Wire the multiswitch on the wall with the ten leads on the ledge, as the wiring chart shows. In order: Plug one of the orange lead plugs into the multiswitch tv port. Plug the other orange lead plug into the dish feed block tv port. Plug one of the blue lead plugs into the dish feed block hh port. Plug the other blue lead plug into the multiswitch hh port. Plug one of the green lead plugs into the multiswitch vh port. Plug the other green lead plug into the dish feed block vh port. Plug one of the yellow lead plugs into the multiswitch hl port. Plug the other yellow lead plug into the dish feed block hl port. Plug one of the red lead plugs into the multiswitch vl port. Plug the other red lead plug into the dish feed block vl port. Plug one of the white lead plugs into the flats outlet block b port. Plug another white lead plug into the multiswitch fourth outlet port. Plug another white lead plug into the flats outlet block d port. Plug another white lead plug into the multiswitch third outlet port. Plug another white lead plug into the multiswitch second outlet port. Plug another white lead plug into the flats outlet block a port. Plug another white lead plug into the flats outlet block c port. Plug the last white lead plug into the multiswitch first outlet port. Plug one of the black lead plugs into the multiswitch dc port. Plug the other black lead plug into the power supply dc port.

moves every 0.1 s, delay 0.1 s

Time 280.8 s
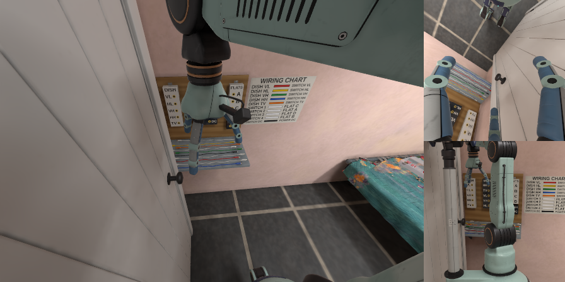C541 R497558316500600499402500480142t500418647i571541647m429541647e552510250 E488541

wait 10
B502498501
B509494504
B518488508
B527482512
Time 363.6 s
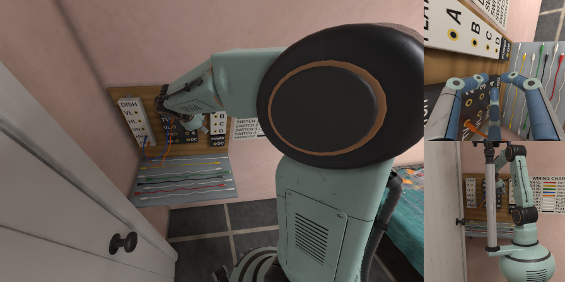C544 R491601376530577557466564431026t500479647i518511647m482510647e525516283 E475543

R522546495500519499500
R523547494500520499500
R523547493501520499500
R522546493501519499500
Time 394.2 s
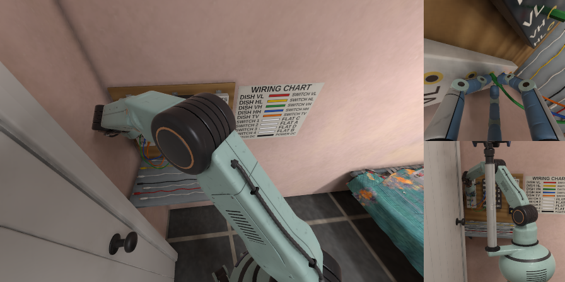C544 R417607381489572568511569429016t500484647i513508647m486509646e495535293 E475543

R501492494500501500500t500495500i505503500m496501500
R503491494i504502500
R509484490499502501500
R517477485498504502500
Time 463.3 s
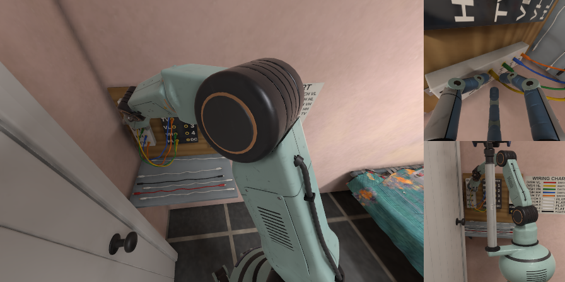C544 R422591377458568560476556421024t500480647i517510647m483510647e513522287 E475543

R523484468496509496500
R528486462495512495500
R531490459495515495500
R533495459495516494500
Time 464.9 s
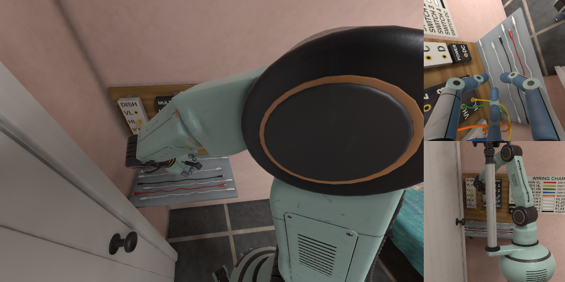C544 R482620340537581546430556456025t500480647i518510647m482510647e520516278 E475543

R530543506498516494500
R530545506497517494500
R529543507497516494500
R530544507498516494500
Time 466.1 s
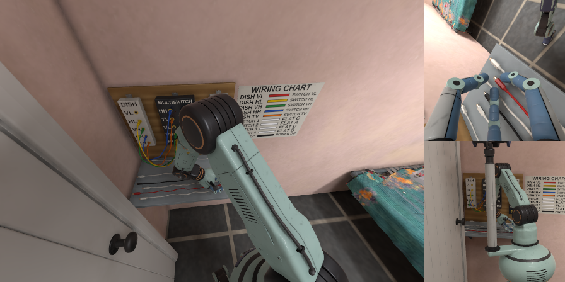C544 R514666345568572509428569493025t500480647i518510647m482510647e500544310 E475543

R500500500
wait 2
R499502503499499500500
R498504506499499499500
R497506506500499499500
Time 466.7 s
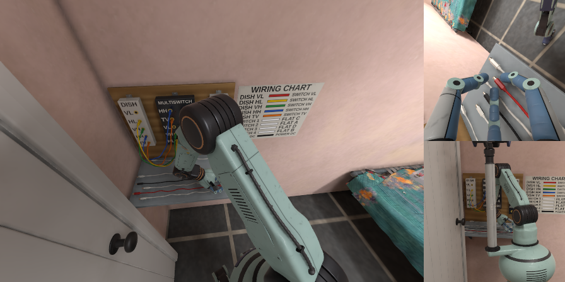C544 R514667346568572510428569491025t500480647i518510647m482510647e500545311 E475543

R497508505
R499508503500499500500
R500507501t500504500i497498500m504498500
R500505501t500505500i495498500m505497500
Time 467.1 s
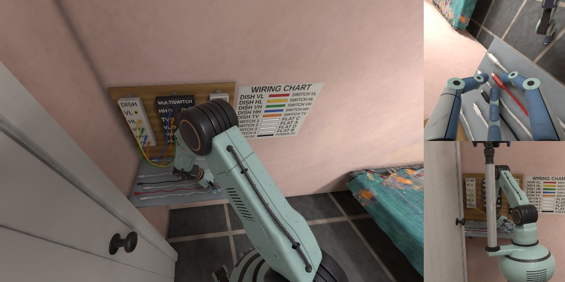C544 R513670347569572510429570491025t500480647i518510647m482510647e499548312 E475543

Rt500505500i495498500m505497500
R500501500t500505500i495497500m506497500
Rt500505500i495497500m505497500
R500501500t500505500i495497500m506497500
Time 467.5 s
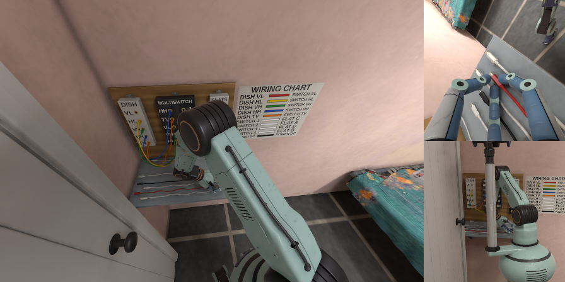C544 R513671348569572510429570491012t500486647i513508647m488507647e498549313 E475543

Rt500505500i499500500m501500499
Rt500505500
Rt500505500i500501499
Rt500502499i494498498m506498498
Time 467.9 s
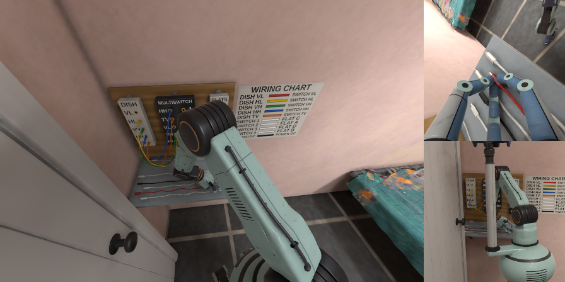C544 R513671348569572510429570491007t500492647i513507648m488505647e498549313 E475543

Rt500509494i483491491m517491491
Rt500519486i471484479m529484479
Rt500526479i463480465m537480465
Rt500524481i465482467m536482466
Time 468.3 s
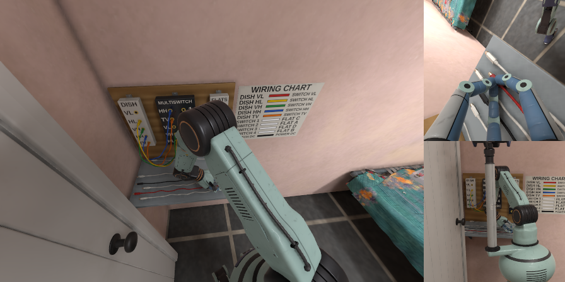C544 R513671348569572510429570491000t500497644i510503646m491502646e498549313 E475543

hold
Rt500522483
hold
hold
R500497500
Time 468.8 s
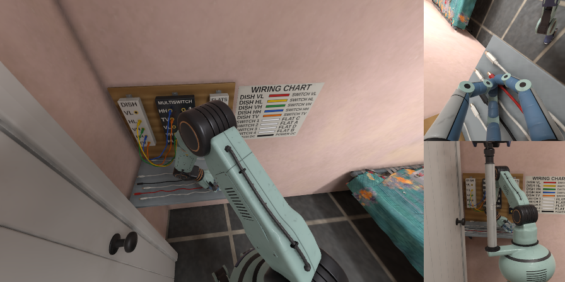C544 R513672348569572510429569491000t500498643i510502646m491502646e498549313 E475543

R500493500
R500484503500499500500
R500475507501497501500
R500467515504494503500
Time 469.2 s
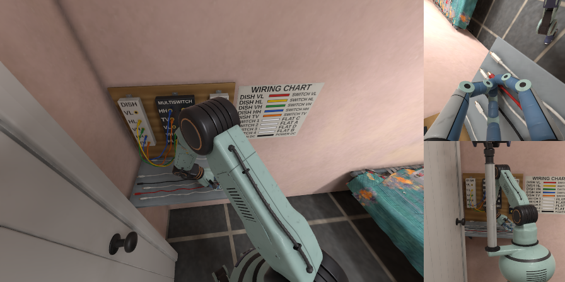C544 R513665349568572512428569490000t500498643i510502646m491502646e501544310 E475543

R500462523506491504500
R500459528506489504500
R499457530507488505500
R499457531508487506500
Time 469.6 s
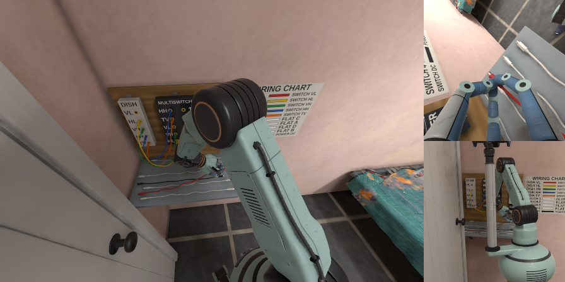C544 R512647361559575529425565484000t500498643i510502646m491502646e511531302 E475543

R499458530507487506500
R497459528507486508500
R495463524507486509500
R493470519505486510500
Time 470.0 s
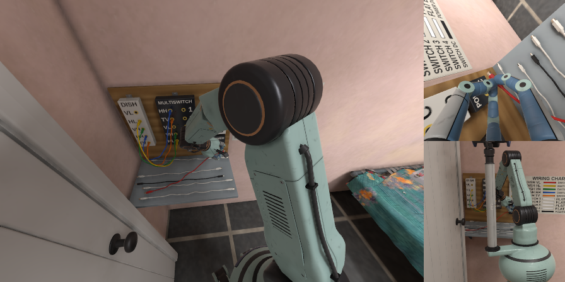C544 R511630374542577548422558475000t500498643i510502646m491502646e522521293 E475543

R491476515504486511500
R490481512504486512500
R489484509503486513500
R488487507503487513500
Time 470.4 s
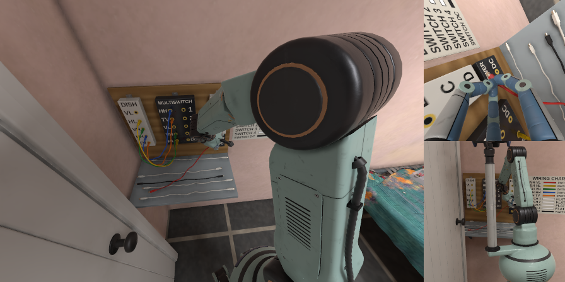C544 R506621380517580558420545461000t500498643i509501646m491502646e530516286 E475543

R487487506503487514500
R487490504503487514500
R487491504504486513500
R487492504505487513500t500494504i499505501m499500500
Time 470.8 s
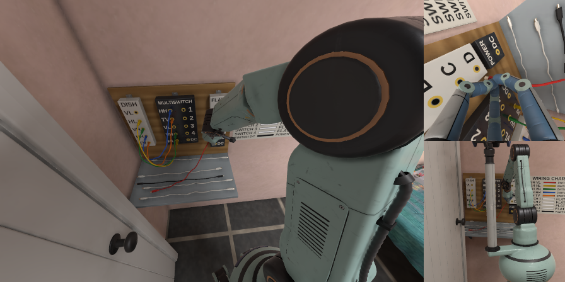C544 R499616383489577563421532447000t500499642i510500645m493505646e535513281 E475543

R486493503505487514500t500497504
R485495502505487514500
R484496501506488514500t500506496i485494491m515492491
R484497501507488513500t500517487i470485478m529484478
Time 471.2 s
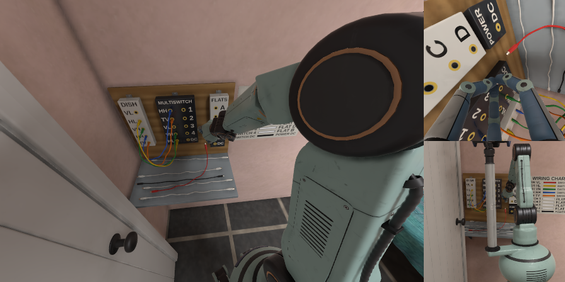C544 R491613384462566565427521435000t500497645i510504647m491505647e537513282 E475543

R486497500507490511500t500525479i463480465m537479465
R492499500504494507500t500525481i465481467
R498500500m534479467
Rt500498503i498498501m502497501
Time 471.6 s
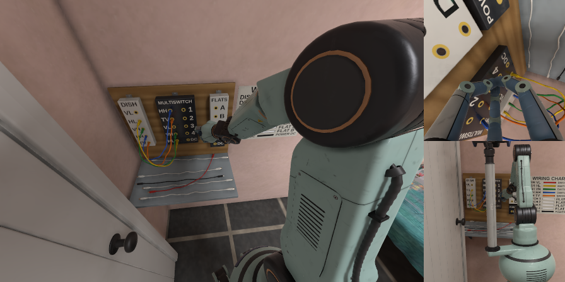C544 R488612384449557564431518430000t500498644i506504645m494505645e537514284 E475543

R500500500i498499502m501498502
Rt500488502i507504501m493504501
R501502501500500498500t500483500i510507499m489507499
R501505501499499495500
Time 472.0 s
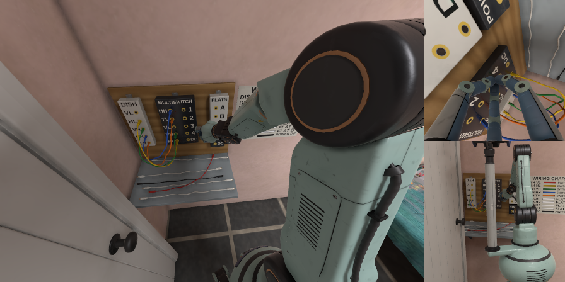C544 R488612384450558564431519430010t500487646i511507647m489507647e537514284 E475543

R502512502497498491500m493504500
R504519503496498486500t500498500
R506525504496498483500i501500500m499500500
R506529504497498482500
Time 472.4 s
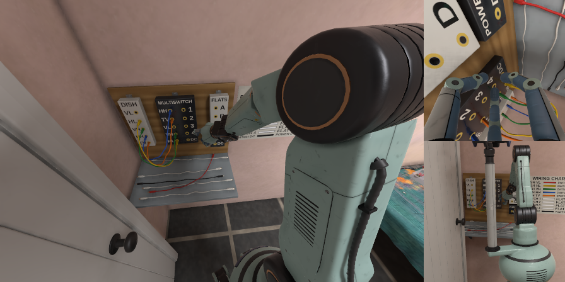C544 R490620385460570560438527426026t500479646i518511647m482511647e535516288 E475543

R506532503497498481500
R506533503498498480500
R506534502499498481500i499500500
R506536502500499481500
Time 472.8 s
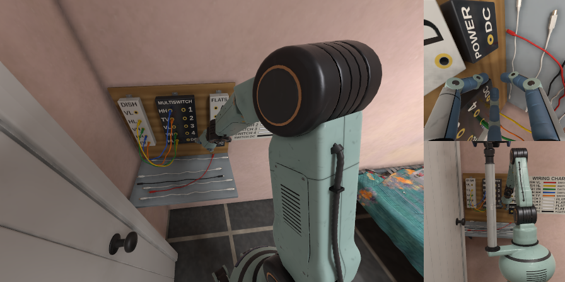C544 R493635386480581555451541423026t500479646i518511647m482511647e529521296 E475543

R507538501501499480500
R506539501502498481500
R507542499502497481500
R507542499503498481500
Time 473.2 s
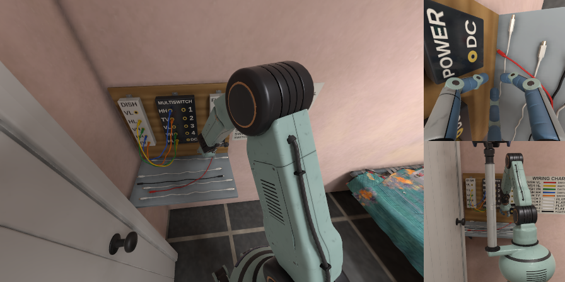C544 R497653386502582557467554422026t500479646i518511647m482511647e520530306 E475543

R506539500504498484500
R505533502503498488500
R503522503502499493500
R501512503
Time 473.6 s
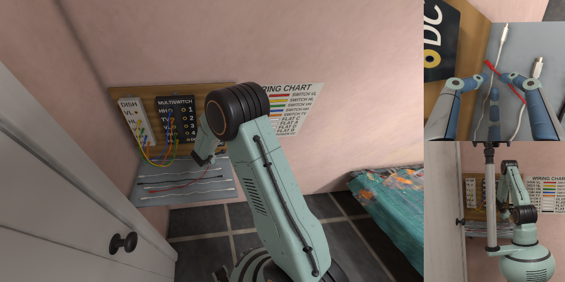C544 R499667387515578560480562424026t500479646i518511647m482511647e512541314 E475543

R500504501
hold
R500500500
hold
R500501500
R501502500
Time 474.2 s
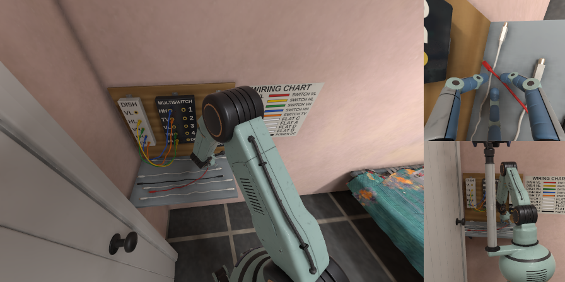C544 R499668387516578560480562424026t500479646i518511647m482511647e511542315 E475543

R501504500
R501505500
R501505500500499500500
R501505500
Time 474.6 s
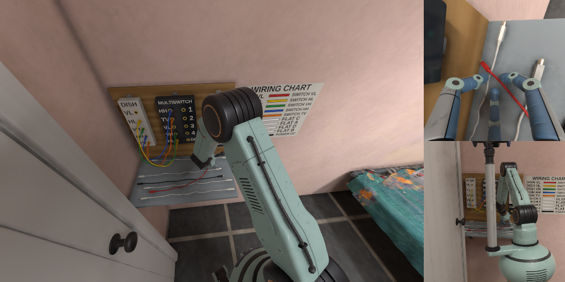C544 R500670387516578560480562424026t500479646i518511647m482511647e511543316 E475543

R501506500
R500505501
R500504500
R500499500
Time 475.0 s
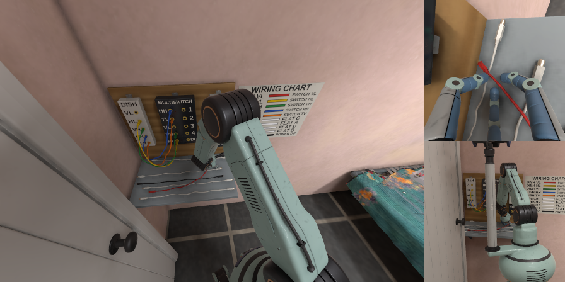C544 R500672388515578561481562424025t500479646i517510646m482510646e511544317 E475543

Rm500501500
hold
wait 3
Rt500504500i496497500m504498500
R500501500
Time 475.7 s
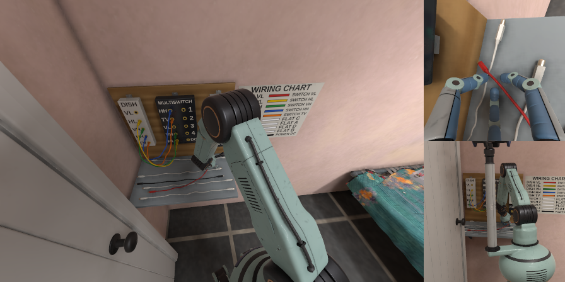C544 R500671388515578560481562424025t500479646i517510647m482510646e511544317 E475543

Rt500504500i496497500m504498500
Rt500504500i495497500m504498500
Rt500504500i495497500m504498500
Rt500504500m504498500
